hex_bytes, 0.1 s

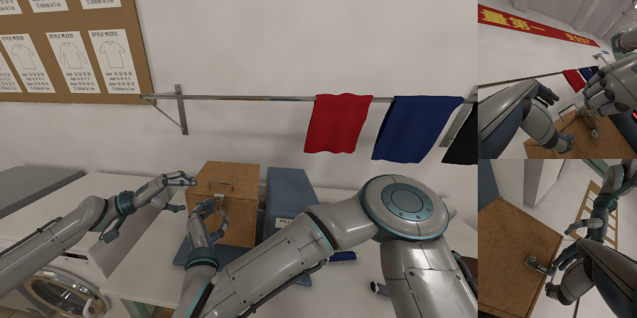R -61 340 340, 49 9 87, -86 -13 50, 35, tips 15 23 122, 21 72 123, 4 72 123, -12 73 120, -28 74 107. L -156 306 384, 78 52 35, -43 85 -31, 70, tips 15 -5 122, 21 -90 123, 4 -90 123, -12 -91 120, -28 -91 104. Camera 673, 0 44 90, 100 0 0

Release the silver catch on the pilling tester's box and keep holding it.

8578037EE7BF7C479BA028008008008008008008008008008008008008008008007FF80386B81182486B3FF800800800800800800800800800800800800800800800
